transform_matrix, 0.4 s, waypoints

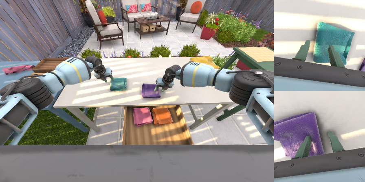R 617 -173 802, 14 19 -97, 4 -98 -19, 48. L 686 216 840, 27 -17 -95, 5 -98 19, 50. Base. Head 0 52. Camera 162 0 1360, 62 0 -78, 0 -100 0
right matrix: 0.990 0.036 0.137 0.617 0.009 -0.981 0.193 -0.173 0.142 -0.190 -0.971 0.802; gripper: 0.048
left matrix: 0.962 0.051 0.269 0.686 0.099 -0.981 -0.167 0.216 0.255 0.187 -0.949 0.840; gripper: 0.050
base: 0.000 0.000 0.000
head: -0.001 0.899

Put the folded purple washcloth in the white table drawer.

right matrix: 0.990 0.037 0.138 0.617 0.008 -0.979 0.202 -0.172 0.142 -0.199 -0.970 0.799
head: 0.001 0.898
